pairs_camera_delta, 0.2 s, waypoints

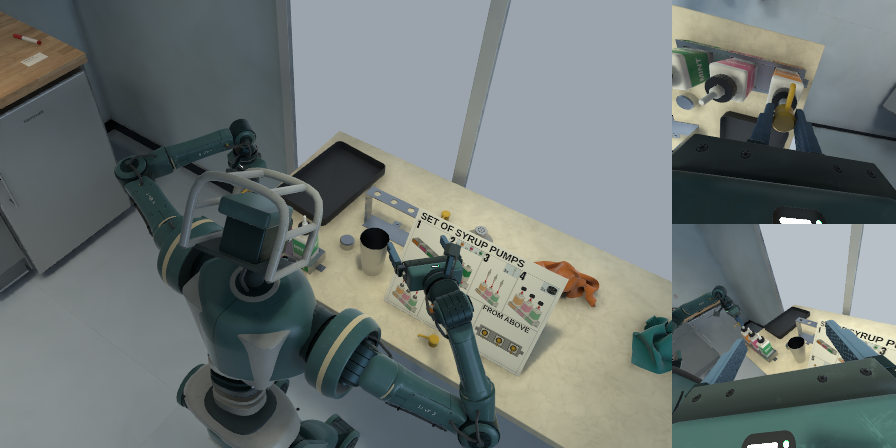R 178 46 1284, -21 -55 81, 98 -12 17, 110. L -252 -107 1752, 0 66 75, -81 -44 39, 28. Base. Camera 1420, 1 -67 -74

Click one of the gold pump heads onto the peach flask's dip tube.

R: position x=+0 y=-1 z=+2 rotation rx=-0.1 ry=+0.0 rz=+0.0 | L: position x=+0 y=+6 z=+7 rotation rx=-0.5 ry=-0.2 rz=+0.2 grip=-9 | base forward=+0 left=+0 turn_left=+0.0
